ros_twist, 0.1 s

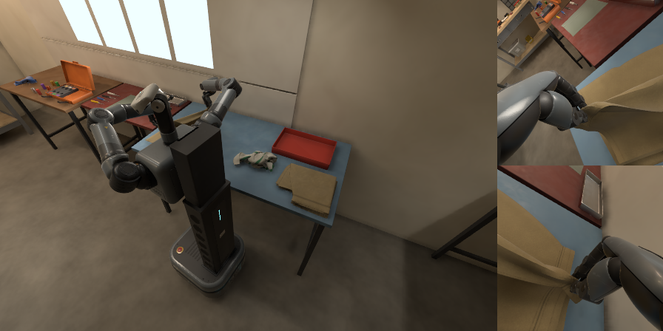R 462 -669 95, -13 0 -99, 97 -20 -13, 0, tips 17 32 123, 24 48 124, 6 47 125, -13 48 121. L 481 -245 172, -14 -2 -99, -99 -5 14, 0, tips 16 -41 124, 25 -58 124, 6 -58 125, -13 -53 121. Base. Camera -623 440 965, 39 -60 -70, -83 -55 1

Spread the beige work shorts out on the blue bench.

right_twist: {linear: {x: 0.032, y: 0.005, z: -0.042}, angular: {x: 0.01, y: 0.17, z: 0.09}}
right_gripper: {position: 0.000}
right_thumb: {thumb_x: 0.000, thumb_y: 0.000, thumb_z: 0.000}
right_index: {index_x: 0.000, index_y: 0.000, index_z: 0.000}
right_middle: {middle_x: 0.000, middle_y: 0.000, middle_z: 0.000}
right_ring: {ring_x: 0.000, ring_y: 0.000, ring_z: 0.000}
left_twist: {linear: {x: 0.089, y: 0.016, z: -0.092}, angular: {x: -0.02, y: 0.14, z: 0.06}}
left_gripper: {position: 0.000}
left_thumb: {thumb_x: 0.000, thumb_y: 0.000, thumb_z: 0.000}
left_index: {index_x: 0.000, index_y: 0.000, index_z: 0.000}
left_middle: {middle_x: 0.000, middle_y: 0.000, middle_z: 0.000}
left_ring: {ring_x: 0.000, ring_y: 0.000, ring_z: 0.000}
cmd_vel: {linear: {x: 0.000, y: 0.000}, angular: {z: 0.00}}
